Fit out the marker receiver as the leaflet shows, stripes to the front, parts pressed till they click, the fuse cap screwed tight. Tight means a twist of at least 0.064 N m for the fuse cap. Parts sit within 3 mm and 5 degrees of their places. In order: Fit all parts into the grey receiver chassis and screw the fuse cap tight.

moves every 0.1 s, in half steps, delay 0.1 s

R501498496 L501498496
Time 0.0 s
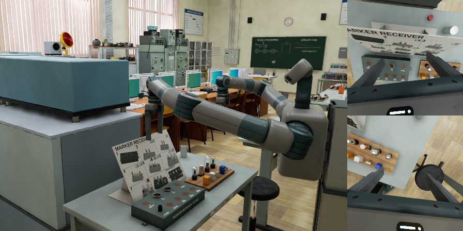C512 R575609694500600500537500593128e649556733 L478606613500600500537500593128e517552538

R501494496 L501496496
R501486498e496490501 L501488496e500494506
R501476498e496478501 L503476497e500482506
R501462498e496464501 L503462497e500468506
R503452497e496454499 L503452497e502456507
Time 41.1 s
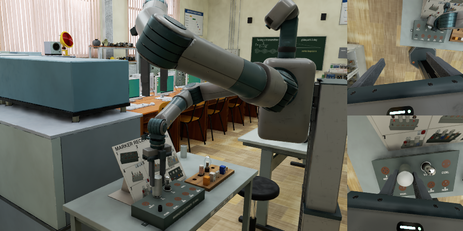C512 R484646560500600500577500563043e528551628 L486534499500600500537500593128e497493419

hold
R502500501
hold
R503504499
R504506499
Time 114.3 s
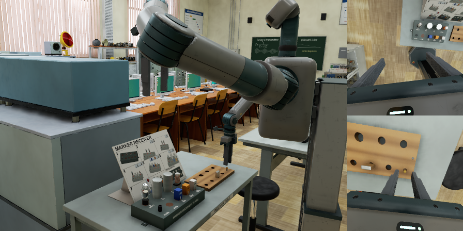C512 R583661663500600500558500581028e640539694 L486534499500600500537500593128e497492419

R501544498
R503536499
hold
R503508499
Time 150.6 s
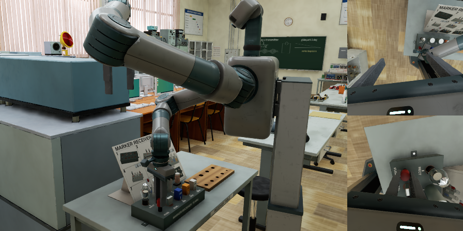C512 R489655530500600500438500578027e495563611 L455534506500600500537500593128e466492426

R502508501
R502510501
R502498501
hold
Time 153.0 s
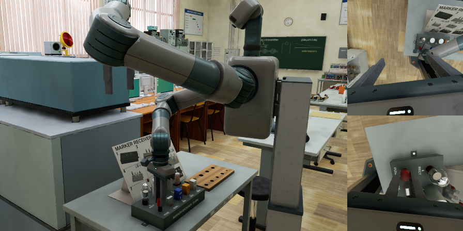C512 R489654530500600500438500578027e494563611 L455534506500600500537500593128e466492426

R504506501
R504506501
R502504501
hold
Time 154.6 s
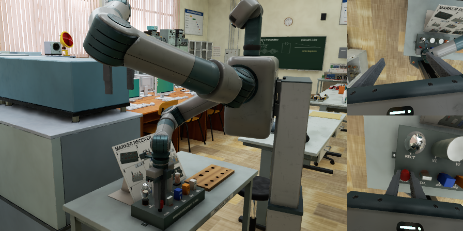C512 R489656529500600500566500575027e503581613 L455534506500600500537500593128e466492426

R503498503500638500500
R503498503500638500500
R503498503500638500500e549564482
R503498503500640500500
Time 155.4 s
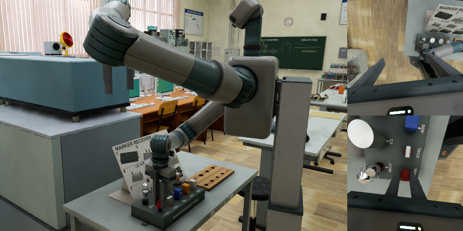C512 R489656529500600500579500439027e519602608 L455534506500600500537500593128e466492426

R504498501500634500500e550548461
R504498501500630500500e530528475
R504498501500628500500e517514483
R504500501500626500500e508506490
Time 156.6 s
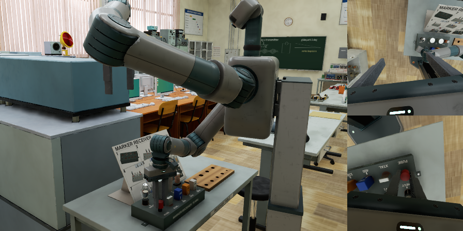C512 R489656529500600500415500447027e530612601 L455534506500600500537500593128e466492426

R504498501500498500511e490492505
R504496501500492500500e476480515
R503496499500456500500e439446539
R502496501500414500500e421426548
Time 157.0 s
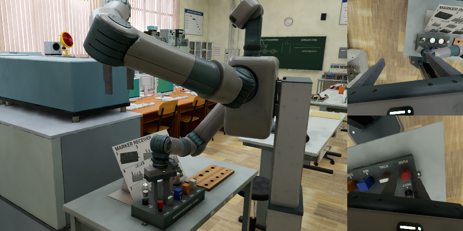C512 R490656530500600500416500446038e529611602 L455534506500600500537500593128e466492426

R502498501500382500500
R503498503500368500500
R504498501500362500500
R504498501500360500500
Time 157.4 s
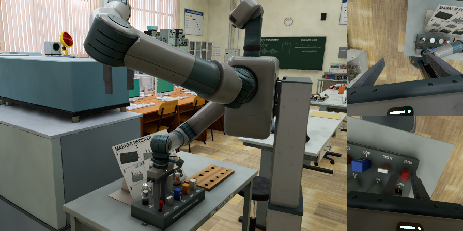C512 R489656529499600501458500409038e517599609 L455534506500600500537500593128e466492426

R502498501499360497500
R502498501499362497500
R502498501499366497500
R504498501500370500500e466448505
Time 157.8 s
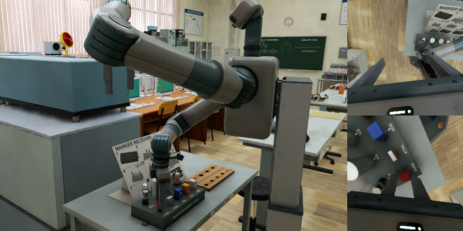C512 R490656529499600500527501404038e508588612 L455534506500600500537500593128e466492426

R504496501500370500500e473456503
R504496501500366500500
R502496501500364500500
R502498501500362500500
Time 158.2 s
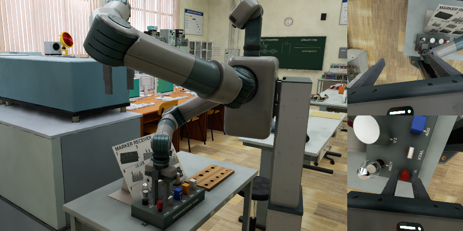C512 R490656529499600500586501449038e502579613 L455534506500600500537500593128e466492426

R502498501501362498500
R502498501501360498500
R502498501501360498500
R502498501500360500500
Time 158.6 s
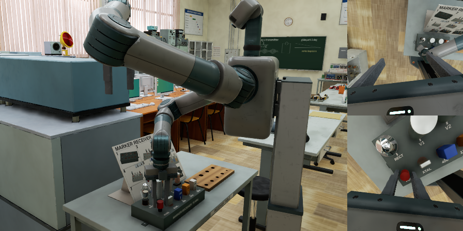C512 R489656529500600500593500536038e497569612 L455534506500600500537500593128e466492426

R504498501500362500500
R503498503500362500500
R504498501501362498500
R502498501501360498500
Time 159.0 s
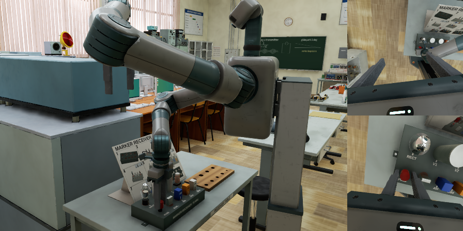C512 R490656529499600500539500592038e493560609 L455534506500600500537500593128e466492426

R502498501501360498500
R502498501500362500500
R504498501500362500500
R503498503500362500500
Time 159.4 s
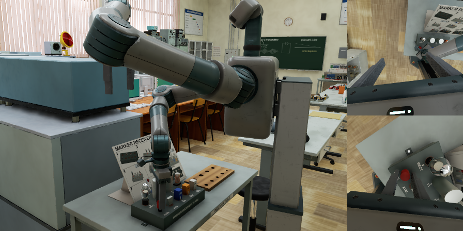C512 R490656529500600500469500595038e490553606 L455534506500600500537500593128e466492426

R502496501500392500500
R502498501500436500500
hold
hold
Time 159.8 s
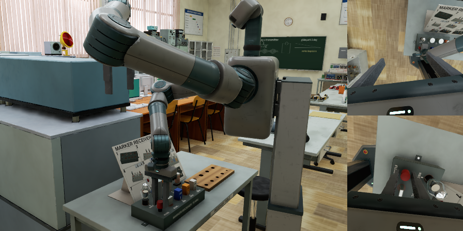C512 R490656529500600500413500549038e489547603 L455534506500600500537500593128e466492426

hold
hold
R502498501500500500485
hold
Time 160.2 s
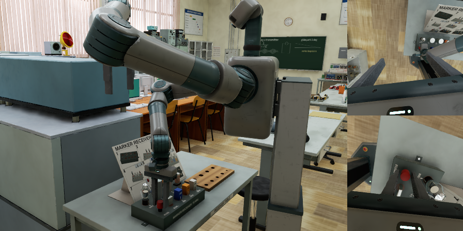C512 R489656529500600500411500546038e489547603 L455534506500600500537500593128e466492426

R504498501
hold
R504498501500514500500e506524513
R504498501500554500500e515552529
R504498501500596500500
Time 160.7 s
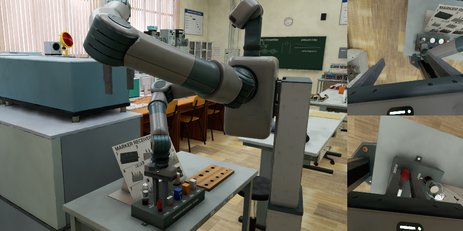C512 R489656529500600500411500546027e489547603 L455534506500600500537500593128e466492426

R504498501500624500500
R504498501500636500500
R502498501500638500500
R502498501500638500500
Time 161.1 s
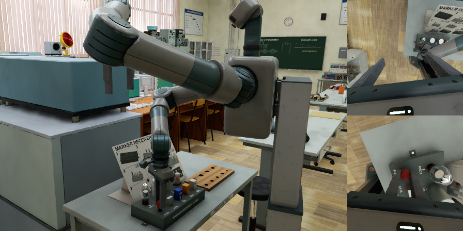C512 R489656529500600500447500585027e492557608 L455534506500600500537500593128e466492426

R502498501499638502500e524556517
R502498501499640502500
R502498501499640502500
R503498503500640500500
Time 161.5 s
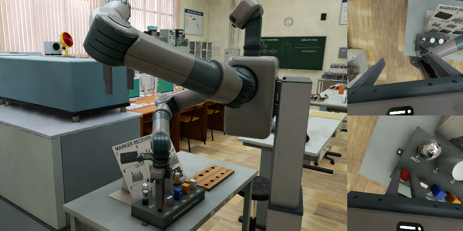C512 R489656529500600500524500597027e495566611 L455534506500600500537500593128e466492426

R503498503500638500500
R503498503500638500500
R503498503500634500500
R503498503500632500500
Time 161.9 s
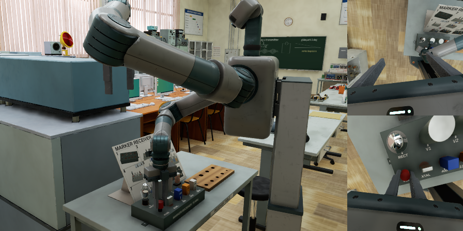C512 R489656529500600500587500550027e500575612 L455534506500600500537500593128e466492426

R503498503499632502500e527546501
R503498503499634502500
R504498501499636502500
R504498501499638502500
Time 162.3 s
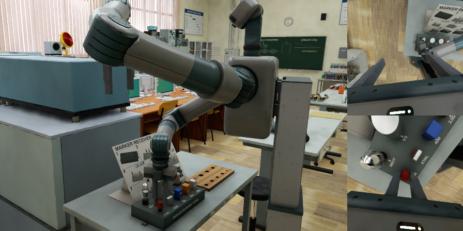C512 R489656529500600500594500466027e505583613 L455534506500600500537500593128e466492426

R504498501500640500500
R504498501500640500500
R504498501500640500500
R504498501499638502500
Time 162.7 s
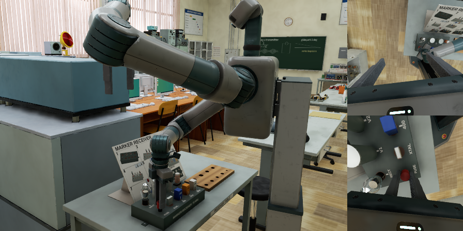C512 R489656529500600500541500409027e512593611 L455534506500600500537500593128e466492426

R504498501499638502500
R504498501500638500500e560564464
R504498501500640500500
R504498501500632500500
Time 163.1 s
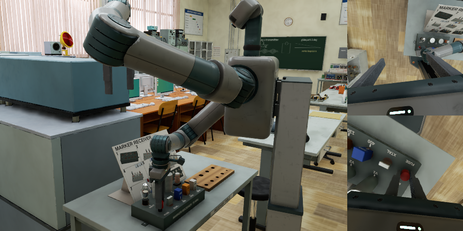C512 R489656529500600500472500404027e521604607 L455534506500600500537500593128e466492426

R504498501500594500500
R504498501500552500500
hold
hold
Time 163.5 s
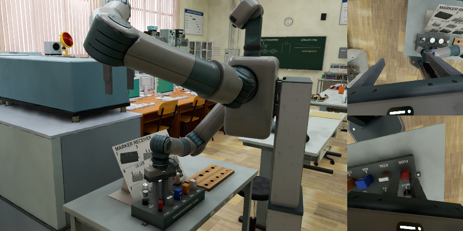C512 R489657530500600500417500445027e529611601 L455534506500600500537500593128e466492426

hold
hold
R504496501500498500511
R504496501500490500500e480482514
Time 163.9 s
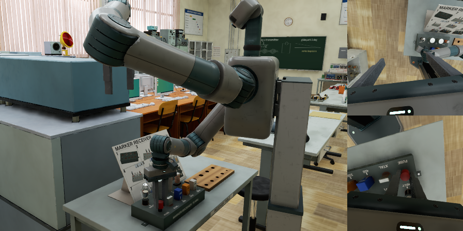C512 R489657530500600500415500447027e529611601 L455534506500600500537500593128e466492426

R503494499499456502500e435442544
R501496498499420502500e391390567
R502498501500392500500e386376563
R503500503499380497500
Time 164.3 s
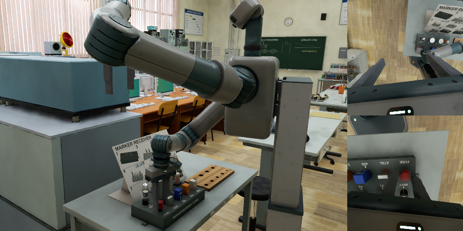C512 R489656529499600501427499432038e521604606 L455534506500600500537500593128e466492426

R505500504499376496500
R506498502499374497500
R504496501499374497500
R504496501500374500500
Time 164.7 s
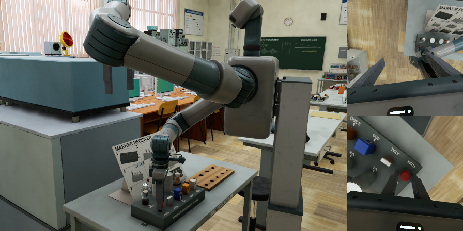C512 R489656529499600500497500400038e508589612 L455534506500600500537500593128e466492426

R501498503500374500500e471454504
R502498501500376500500
R502498501499376497500
R502498501500376500500
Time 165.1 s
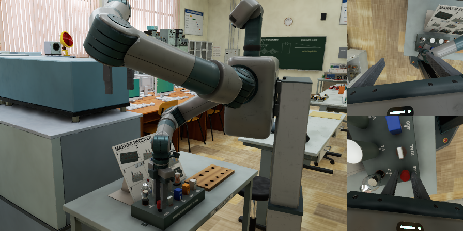C512 R489656530499600500557501418038e503580613 L455534506500600500537500593128e466492426

R502498501500376500500
R502498501500374500500
R502496501501374498500
R504498501501382498500
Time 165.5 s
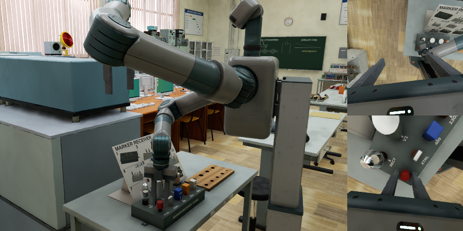C512 R489656529499600500597501476038e498571612 L455534506500600500537500593128e466492426

R504498501500416500500
R504498501498454499500
hold
hold
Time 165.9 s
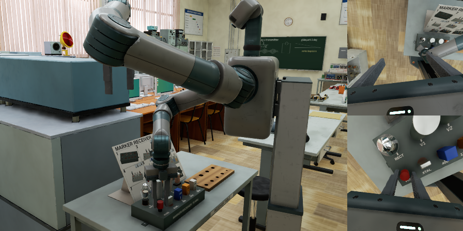C512 R490656529500600500595500530038e495565611 L455534506500600500537500593128e466492426

R502498501500500500500
hold
R502498501500500500485
hold
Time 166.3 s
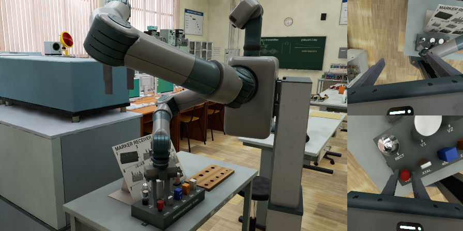C512 R489656529500600500595500532038e495565611 L455534506500600500537500593128e466492426

hold
hold
R504498501500522500500
R504498501500560500500
R504498501500594500500
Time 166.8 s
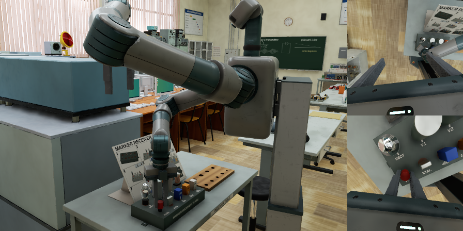C512 R489656529500600500596500529027e495565611 L455534506500600500537500593128e466492426

R504498501500614500500
R504498501500620500500
R504498501500622500500
R504498501500622500500
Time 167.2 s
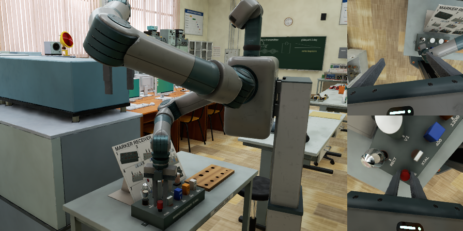C512 R489656529500600500596500472027e498572612 L455534506500600500537500593128e466492426

R504498501500622500500
R504498501500622500500
R504498501500622500500
R504498501500622500500
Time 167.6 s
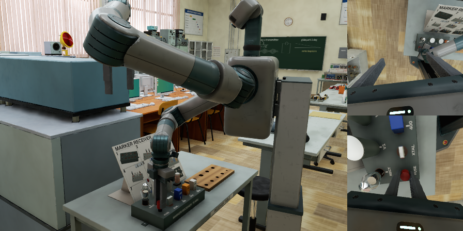C512 R489656529500600500554500416027e503581613 L455534506500600500537500593128e466492426

R504498501500622500500
R504498501500612500500
R504498501500596500500
R504498501500580500500
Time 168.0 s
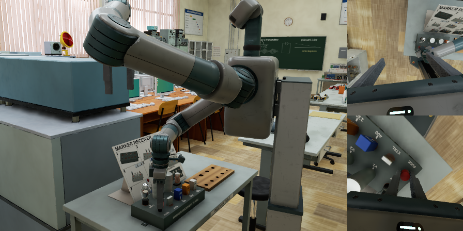C512 R489656529500600500488500401027e509590612 L455534506500600500537500593128e466492426

R504498501500570500500
R504498501500568500500
R504498501500566500500e510514495
R504498501500566500500e503504497
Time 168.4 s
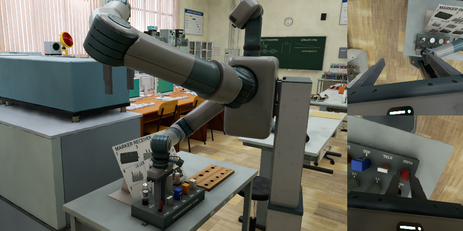C512 R489656529500600500451500413027e514596610 L455534506500600500537500593128e466492426

R503498503500566500505
R503498503500556500500
R503498503500536500500
hold
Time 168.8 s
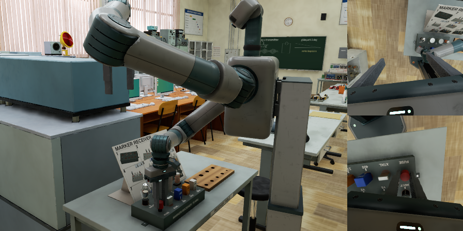C512 R490656529500600500420500440028e515598610 L455534506500600500537500593128e466492426

hold
hold
hold
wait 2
R502498505500502500521
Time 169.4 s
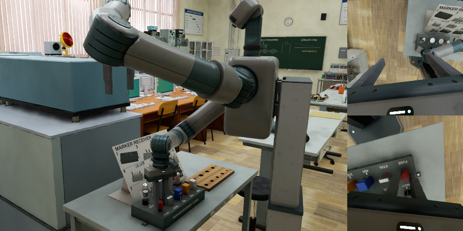C512 R490656529500600500416500446027e516598610 L455534506500600500537500593128e466492426

R502494505
R501478503e480478503
R503458499e464458506
R501430498e450440507
